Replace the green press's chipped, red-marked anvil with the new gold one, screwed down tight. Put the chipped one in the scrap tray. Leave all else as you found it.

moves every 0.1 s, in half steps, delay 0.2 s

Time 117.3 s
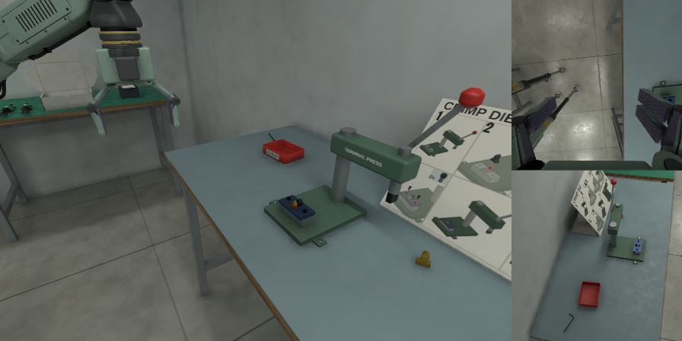C527 R440547376500600501591500542120e359525377

hold
B505500500
B518500500
B534500499
B547500499
B553500499
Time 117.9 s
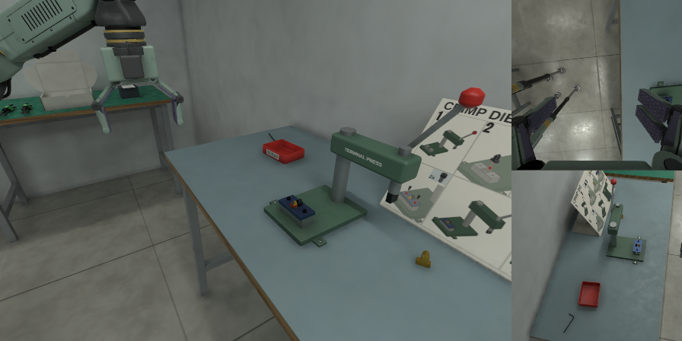C527 R443547379500600501591500542120e361525380

B550500499
B540500499
B526500500
hold
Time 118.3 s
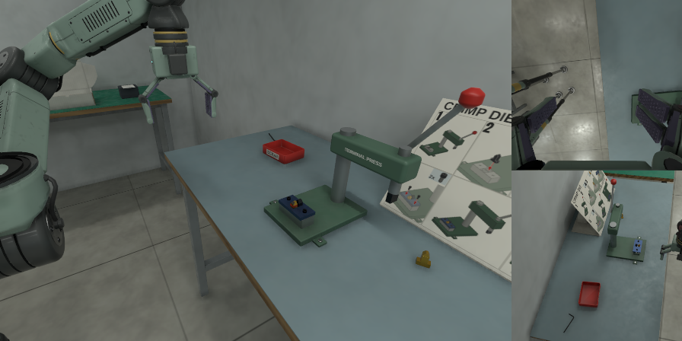C527 R458547395499600501591500542120e375525395

hold
hold
hold
hold
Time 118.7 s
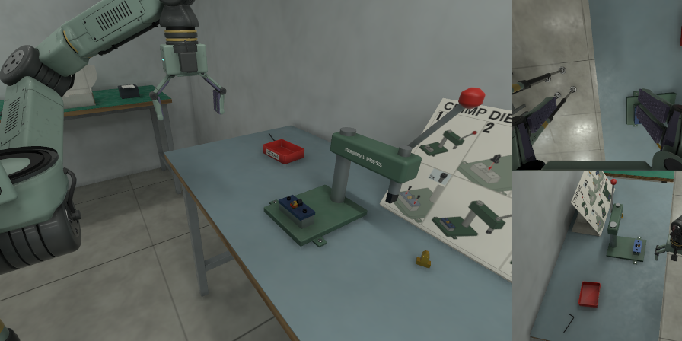C527 R460547398500600501591500542120e379525401

hold
R507504497504518501460
R516508499510538500460
R522512496514556500460
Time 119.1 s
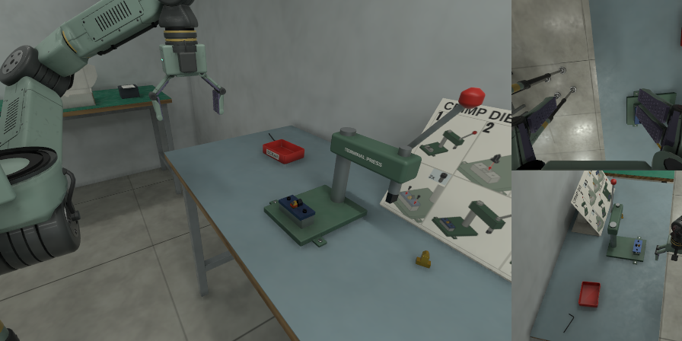C527 R460547398500600501591500540120e379525400

R526514494519568501460e516504509
R529516494520574499460e513504506
R529516494520574499460e511514513
R531516495520574499460e504508505
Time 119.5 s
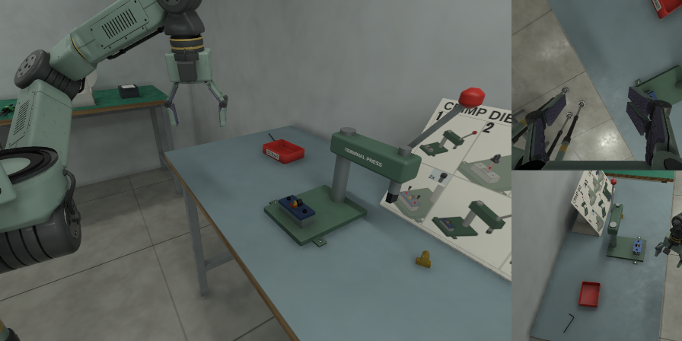C527 R465550397502599513600498497093e383527403

R531516495520574499461e503512507
R528514495520574499500e507530517
R531516495520574499500e497520510
R532518493520576499500e494520508
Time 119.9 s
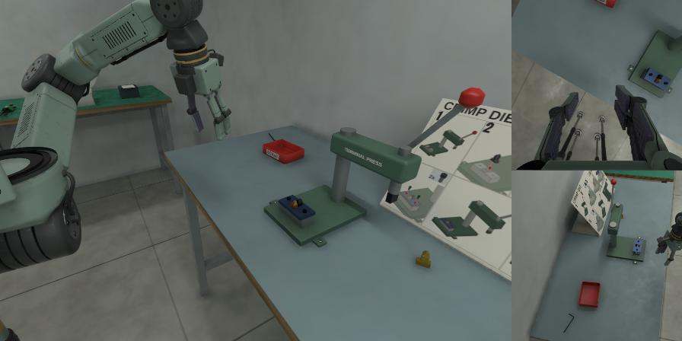C527 R472553396512596523583503445056e385529405

R530514492519574501500
R529516494520574507500
R531518495521574512500e513510506
R530516492520574517500e513498502
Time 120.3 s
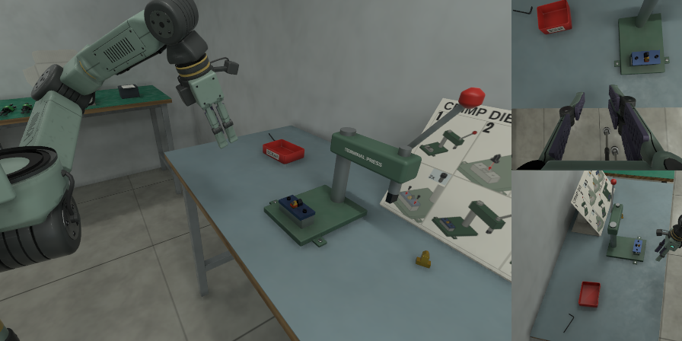C527 R479557395526593527541514410040e385535408

R530514492522574518500
R530516492520574517500
R529518494520572517500
R529518494522572518500
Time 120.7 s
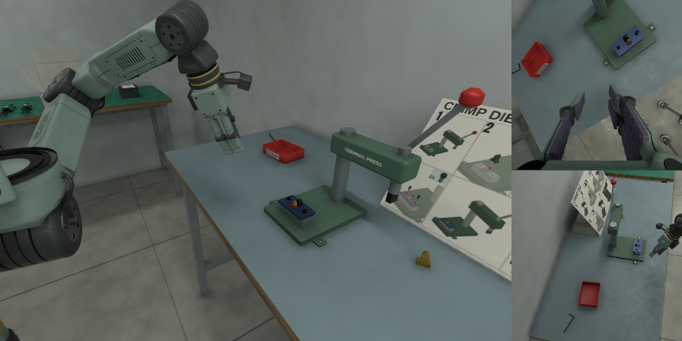C527 R485560393529592526486531406040e390537410

R530518492522572518500e518494503
R530516492520574517500e516488499
R527514493520574517500
R529516494517574517500
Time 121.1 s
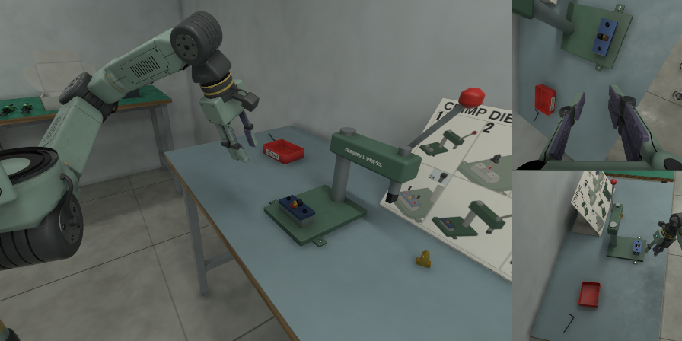C527 R492564392530592524437538433040e396540413

R530518492514574518500
R530518492509574519500
R529516491506574519500e533510506
R527516493504574518500e530496499
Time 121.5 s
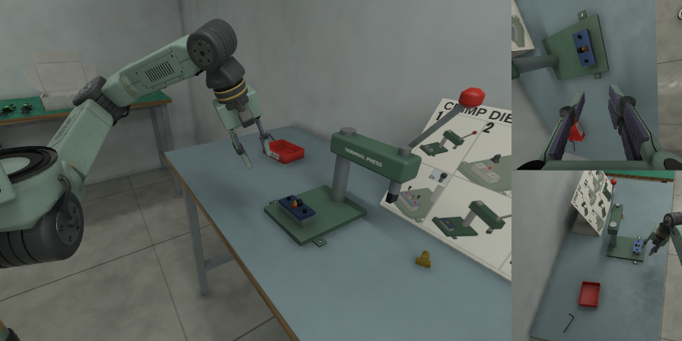C527 R498568390530594518407533482040e402542414

R526516491503574520500e539502501
R527516493503574520500e546502501
R529516491503576520500e545488495
R526516491503574520500e551490494
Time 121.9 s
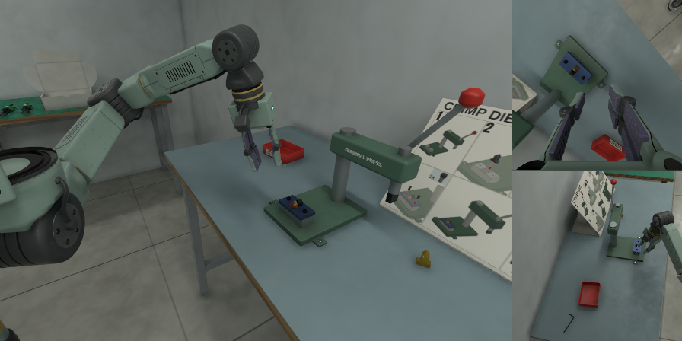C527 R504571388522597506408519535040e410544415

R527516493505576521500e558498495
R526518494503574520500e553484488
R523518495504570518500e546484486
R516520494504550512500
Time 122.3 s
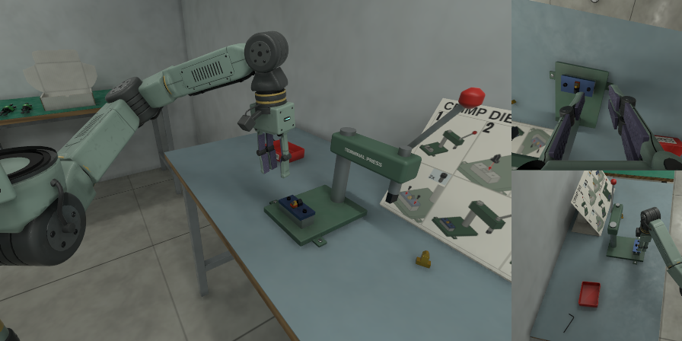C527 R510575387508600500439505579040e422543414

R511524495503528507500
R506518499500512503500
hold
hold
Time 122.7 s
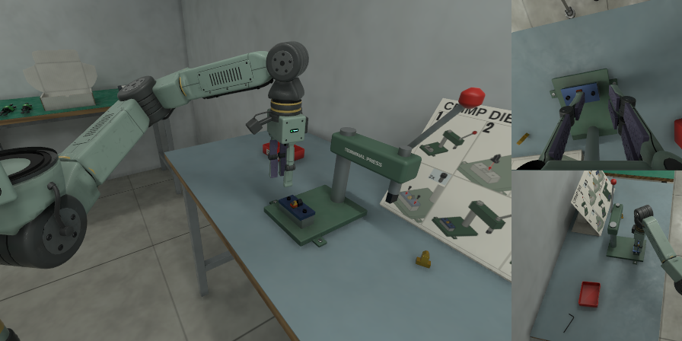C527 R513579386500600500467500595040e430542413

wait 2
R511520498501500498475
R522540496
R521548495
R512544496500498500500
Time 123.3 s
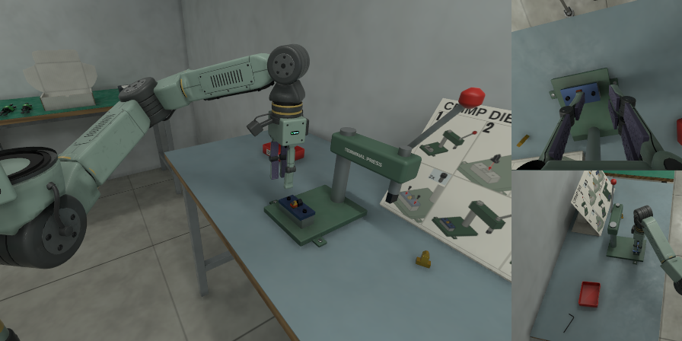C527 R514581386500600500468500595039e431543413

R506536499
R503524500
R500512500
hold
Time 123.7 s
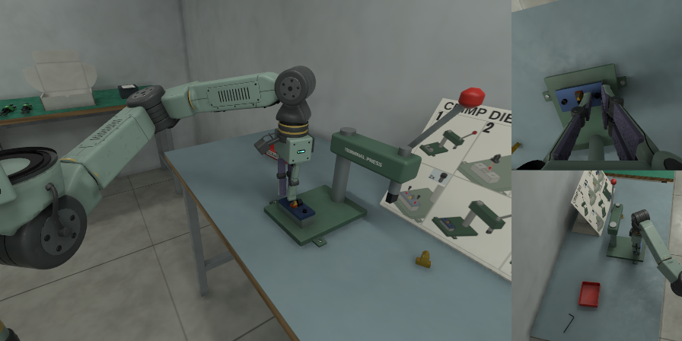C527 R517591385500600500467500594015e433547413

hold
R500500500
R500500500500500500485
hold
hold
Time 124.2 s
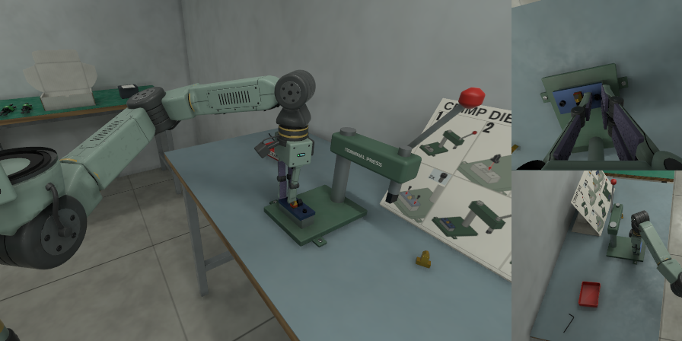C527 R517592385500600500467500594015e433548414

hold
hold
hold
hold
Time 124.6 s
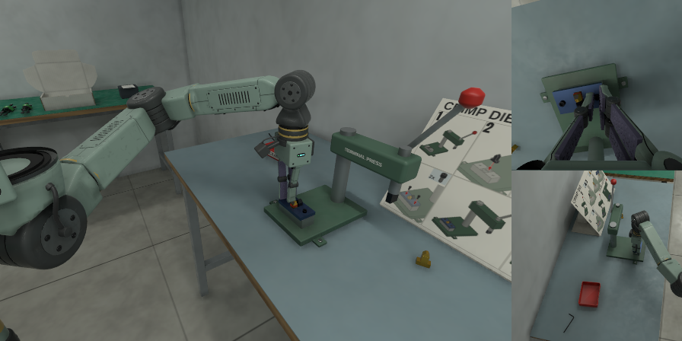C527 R517592385500600500467500594008e433548414

hold
R500498500500458500500
R502500504500414500500
R502500504500394500500
R502500504501392498500
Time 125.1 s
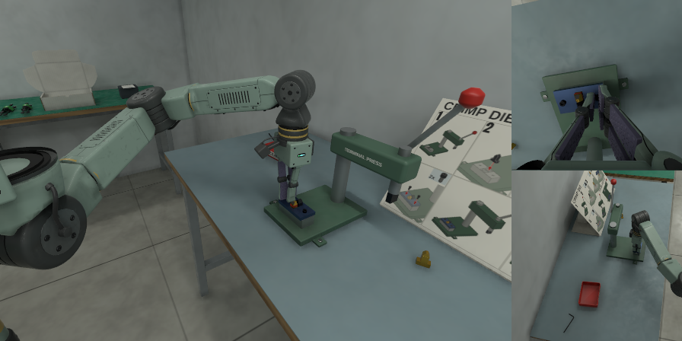C527 R517592385500600500457500590005e433547413

R502500504501392498500
R502500504500392500500
R502500504500394500500
R500500503500398500500
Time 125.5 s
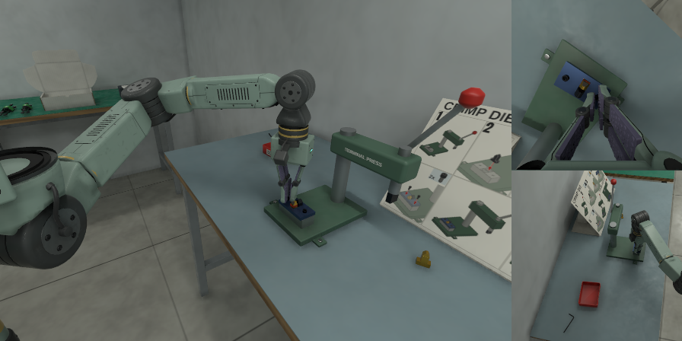C527 R517592385500600500406500534005e432542412

R500500503501436498500e497490498
R500500503501474498500
hold
R502500501500500500500
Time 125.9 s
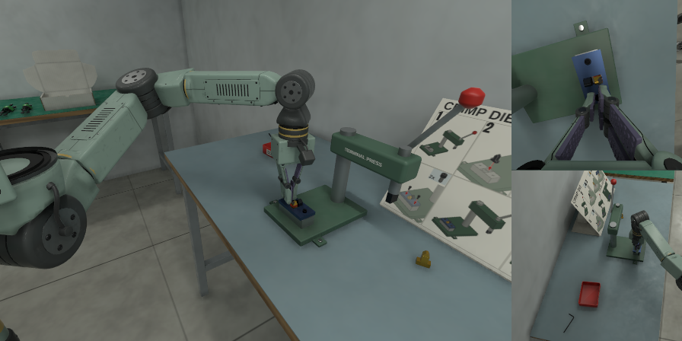C527 R517592385500600500405500470005e431537411

R502500501500500500510
R502500501500500500508
hold
hold
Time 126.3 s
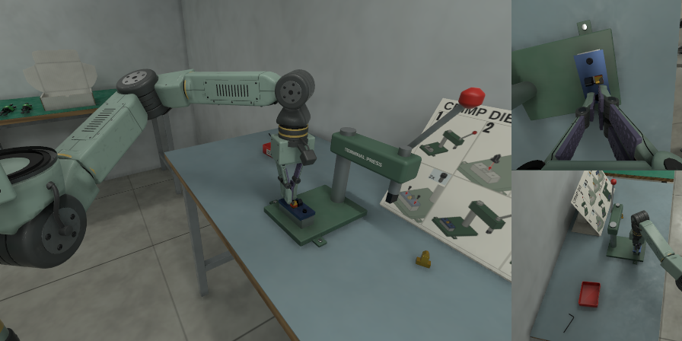C527 R517592385500600500405500467005e431538411

R500500500500508500500
R498500499500548500500
R498500499500590500500
R498500499502608501500
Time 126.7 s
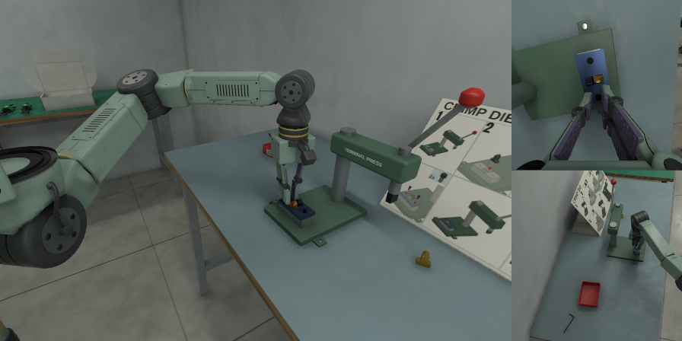C527 R518592386500600500405500469014e431538411

R501500498502610501500
R500500497500614500500
R500502500500612500500
R499502502500610500500e502518504
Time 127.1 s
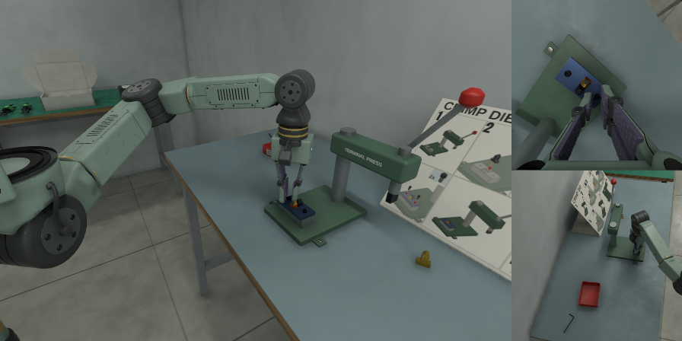C527 R517592385500600500409500541014e432544413

R498500499500612500492e498494499
R498500499500614500500
R500500500502598501500
R500500500500520500500
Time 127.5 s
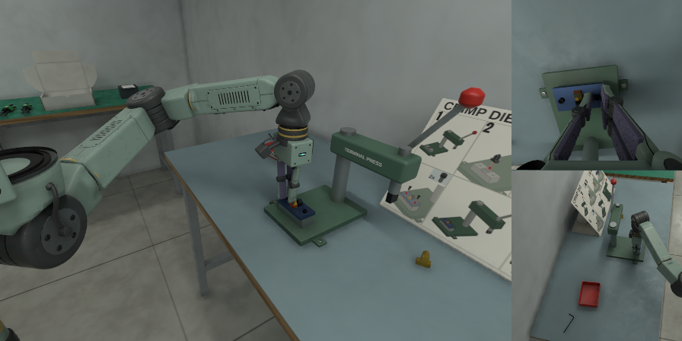C527 R517592385500600500469501595014e433547414

R502500501501434498500
R502500501500394500500
R502500501500386500500
R502500501500386500500e491464491
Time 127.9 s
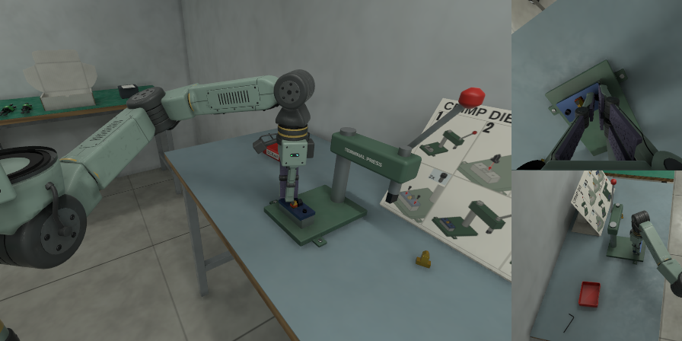C527 R517592385500600500487500599006e433547414

R502500501500384500500
R500500503500386500500
R500500503500386500500
R500500503500388500500e500494497
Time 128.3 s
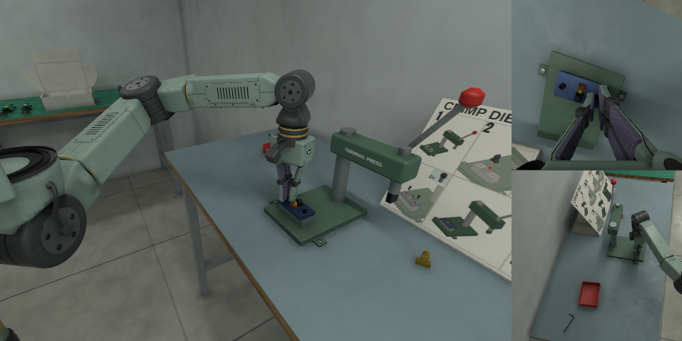C527 R517592385500600500418500557005e431541412

R500500503500402500508
R502500501500480500500
R500500500501564498500
R500502500501606498500
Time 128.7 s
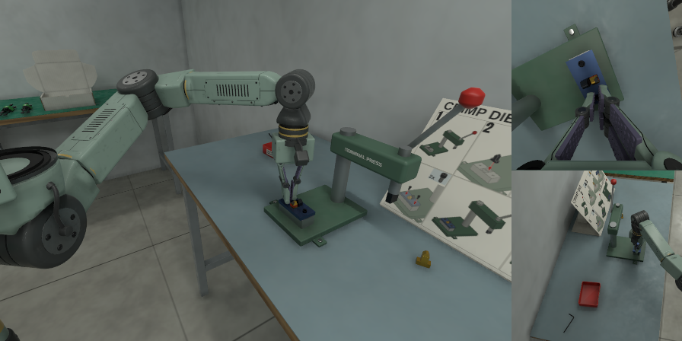C527 R517591385500600500402500480006e431537411

R498502499502612501500
R500500497502612501500
R501500498500614500500
R500500500500612500500
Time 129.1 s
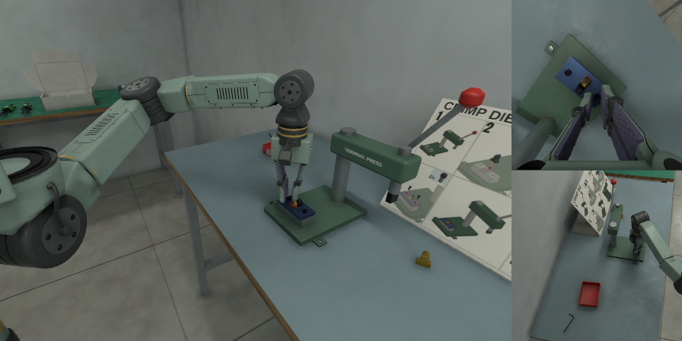C527 R517592386501600500408500540014e432543413

R498502499502612501492
R498500499502614501500
R500500500500598500500
R500500500500522500500
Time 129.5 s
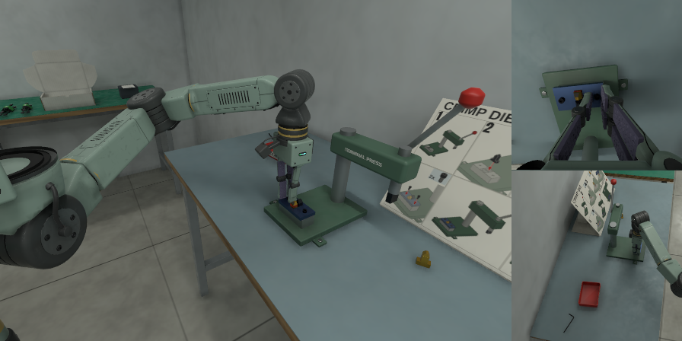C527 R517592385501600500469500595014e433549414

R502500501500438500500
R502500501500394500500
R502500501500386500500
R502500501500384500500
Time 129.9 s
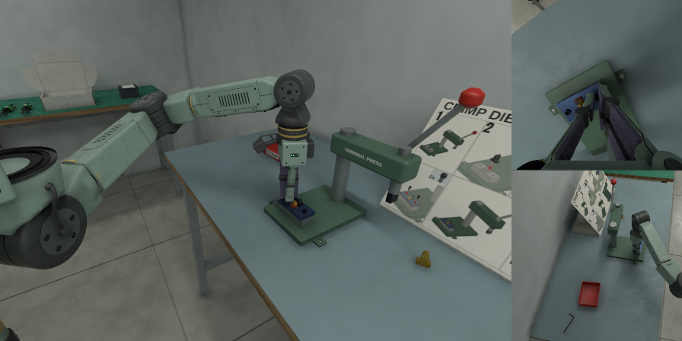C527 R517592385500600500487500599006e434550414

R500500503500386500500
R500500503500386500500
R500500503500388500500
R500500503500386500500
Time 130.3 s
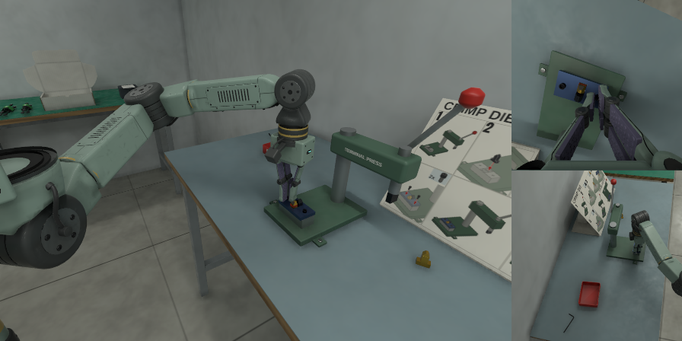C527 R517591385500600500417500556006e432545413

R500500503500394500500
R500500503500434500500
hold
hold
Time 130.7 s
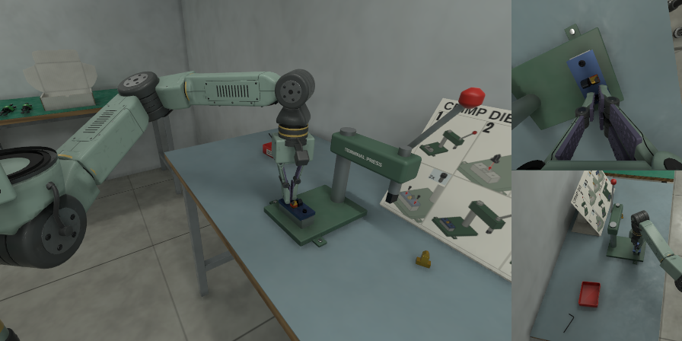C527 R517591385500600500403500478005e431538411

hold
R500500500501546498508
R500500500501594498500
R500502500502614501500
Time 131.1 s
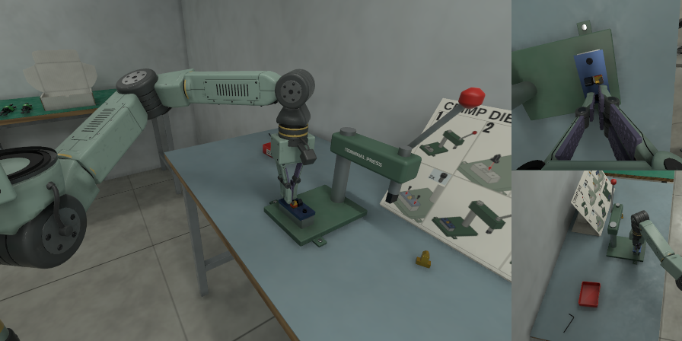C527 R517591385500600500405500468005e431538411

R501502498502614501500
R500500497500614500500
R498500499500614500500
R498502499502612501500
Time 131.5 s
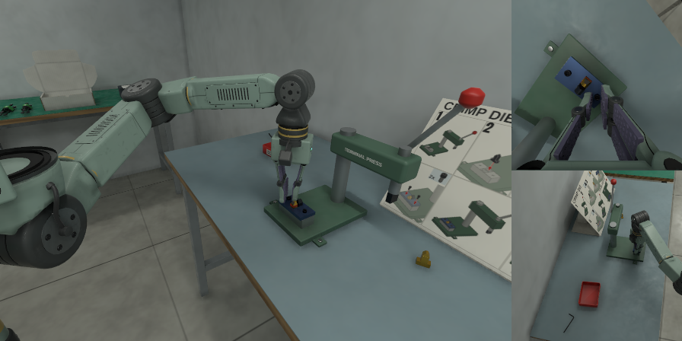C527 R517592385500600500409500540014e432544413

R500500500502612501492
R500500500500612500500
R500500500500598500500
R500500500502520501500
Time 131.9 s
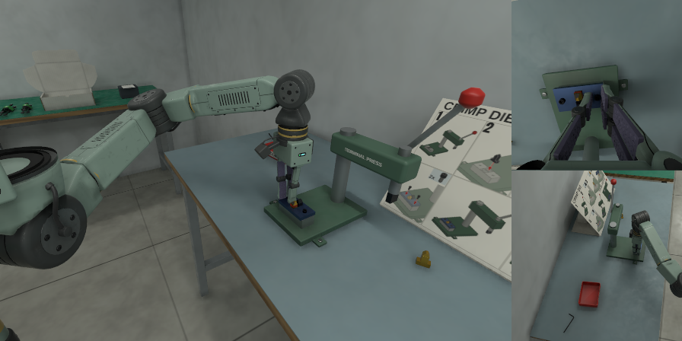C527 R517592385500600500469500595013e434550414

R500500500500436500500e489452492
R502502501500396500500e481436489
R502502501500384500500
R502502501500382500500e495476494
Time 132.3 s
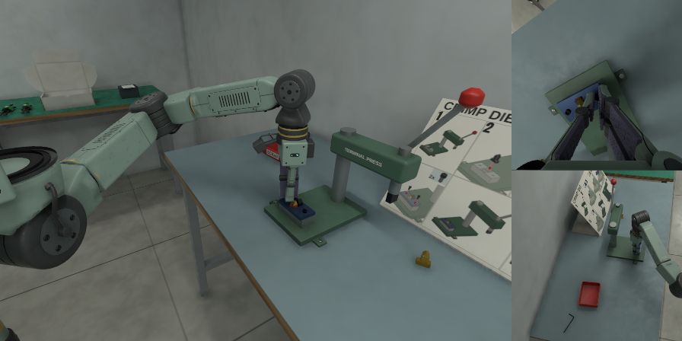C527 R517591385500600500487500599006e433549414

R500502503500386500500
R500502503500386500500
R500502503500388500500
R500502503500386500500e497482493
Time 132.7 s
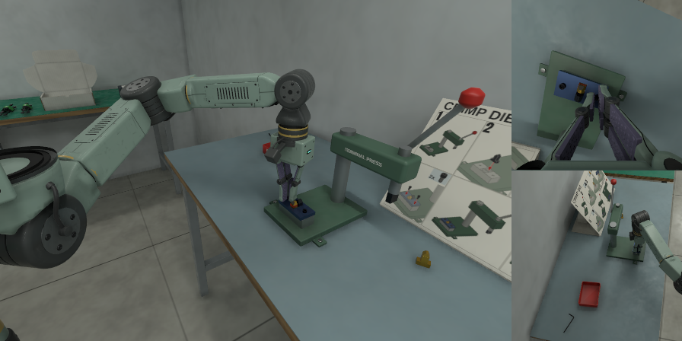C527 R517591385500600500417500556006e432541412

R500502503500400500508
R502502501500480500500
R500502500500564500500
R498502499500606500500
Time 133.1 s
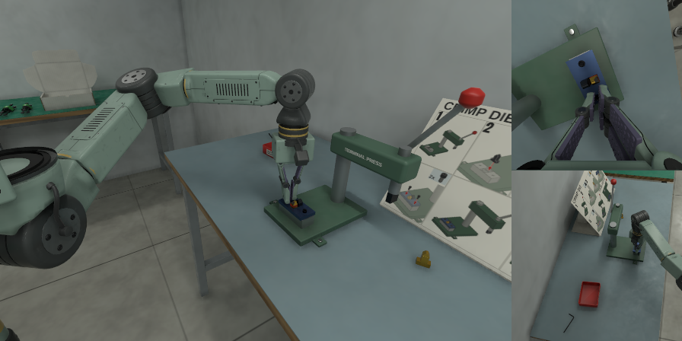C527 R517591385500600500402500480005e431536410

R498500499500614500500
R500500500502614501500
R500500500502612501500
R500500500500612500500
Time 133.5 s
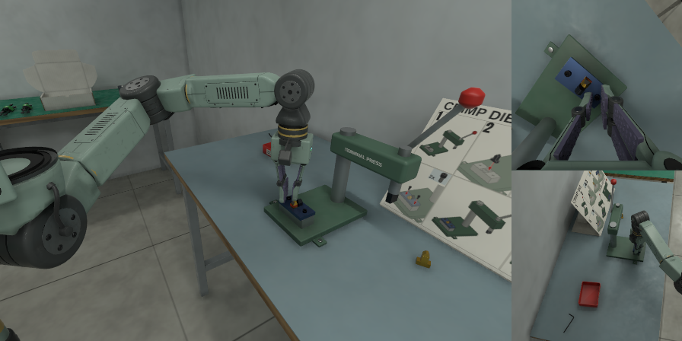C527 R517591385500600500409501541014e431542412

R498500499500610500492
R498500499500612500500
R498502499500596500500
R500500500500520500500
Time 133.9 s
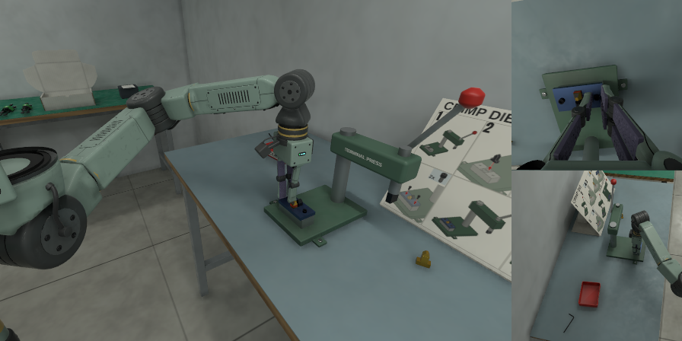C527 R517591385500600500470500595014e433549414

R502502501500438500500
R502502501500394500500
R502500501500386500500
R502500501500384500500
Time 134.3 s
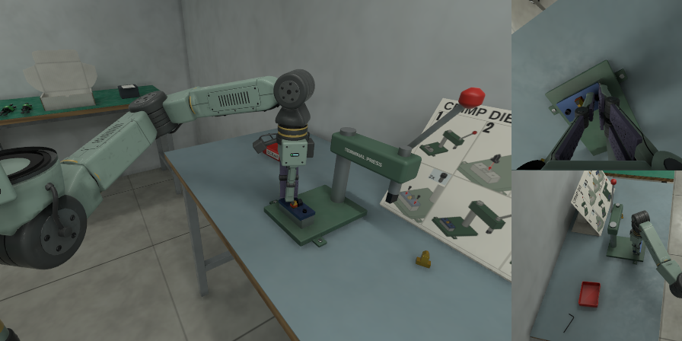C527 R517591385500600500487500599006e433550414

R502500501500386500500
R500502503500388500500
R500502503500386500500
R500502503500388500500
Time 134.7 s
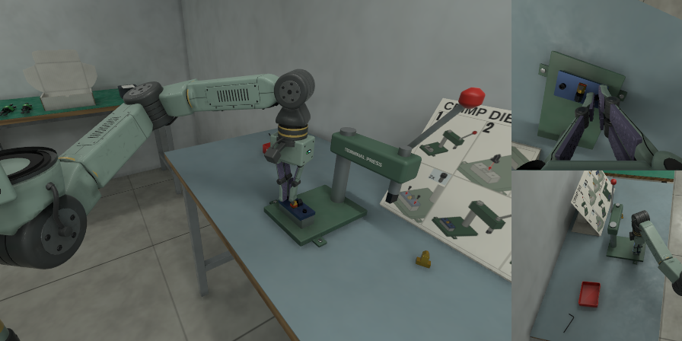C527 R517591385501600500418501557006e432544413

R500502503500396500500
R500502503500432500500
hold
hold
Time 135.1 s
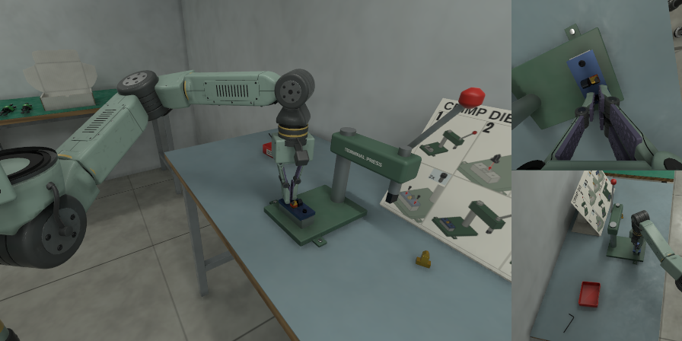C527 R517591385501600500403501478006e431538411

hold
R500502500500548500508
R500502500500594500500
R500502500500614500500
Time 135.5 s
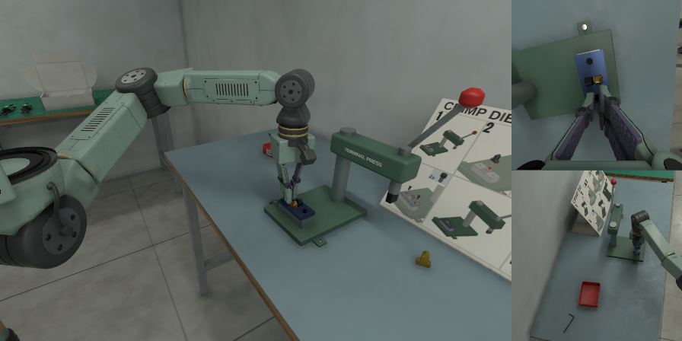C527 R517591385500600500405500467006e431537411

R501502498500616500500
R500500497502614501500
R498500499502612501500
R498500499500612500500e504520505
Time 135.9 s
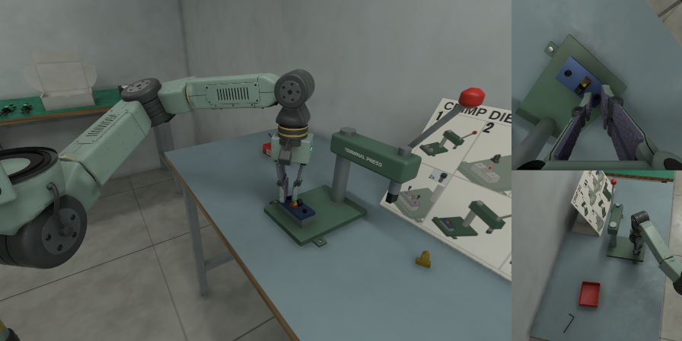C527 R517592385500600500409501541014e432544413

R500500500500612500492
R500500500500612500500
R498502499500596500500
R500500500500522500500
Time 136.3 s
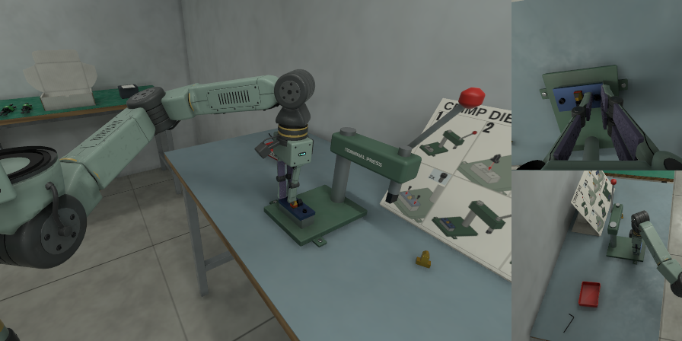C527 R517591385500600500470500595014e433549414

R502500501500438500500
R502500501500394500500
R502500501500386500500
R502500501500386500500
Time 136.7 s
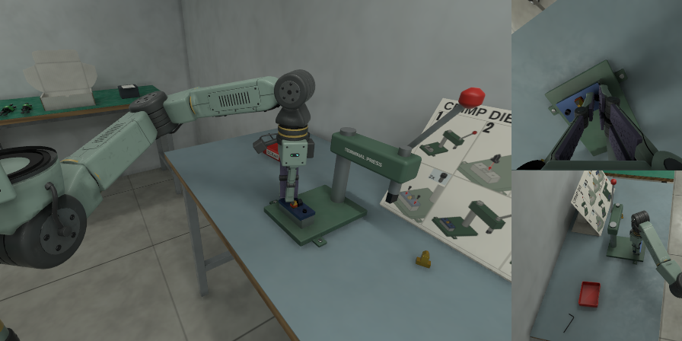C527 R517592385500600500487500599007e434550414

R502500501500384500500
R502500501500386500500
R500500503500390500500
R500500503500386500500
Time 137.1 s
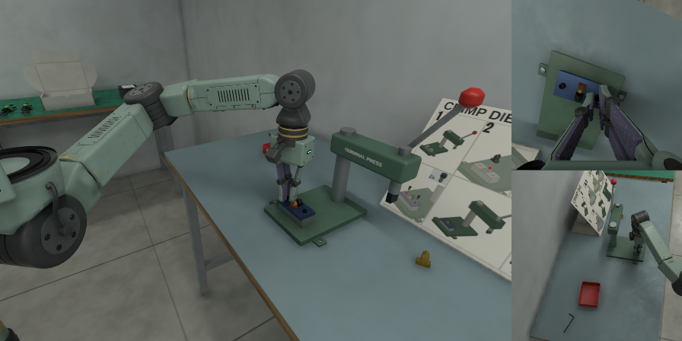C527 R517592385500600500417500556007e432544413

R500500503500402500507
R500500500501482498500
R500500500501562498500
R498500499502604501500
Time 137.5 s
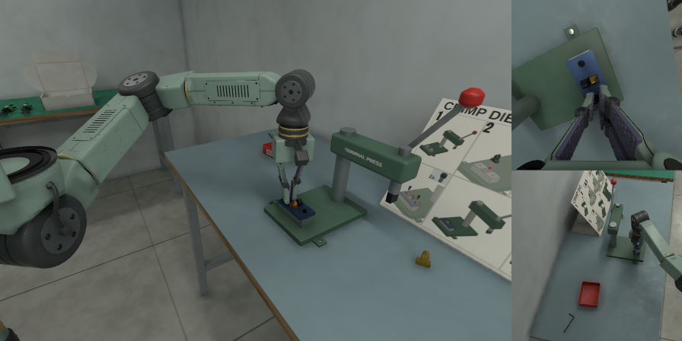C527 R517592385500600500402500481007e431538411

R500500497502616501500
R500500497500616500500
R500502500500612500500
R500500500502612501500
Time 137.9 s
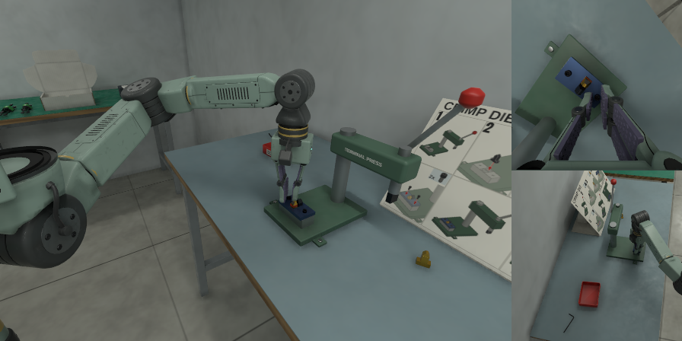C527 R517591385500600500409500541014e432543413

R498500499502612501493
R498500499500612500500
R499502502500598500500
R500500500500520500500
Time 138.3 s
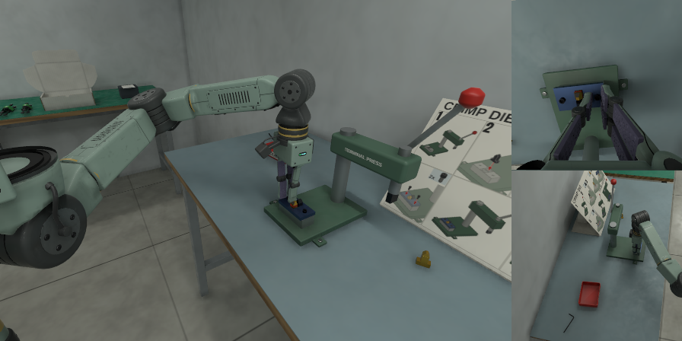C527 R517591385500600500469500595013e434549414

R502500501500438500500
R502500501500394500497
R502500501500386500500
R502500501500386500500
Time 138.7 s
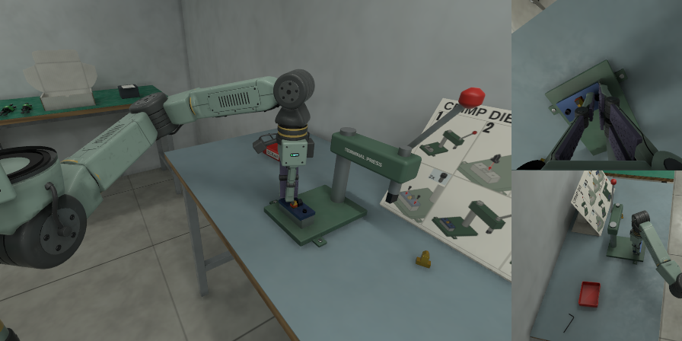C527 R517591385501600500487500599006e434551414

R502500501500388500500e493468493
R500500503500386500500
R500500503500388500500
R500500503500388500500
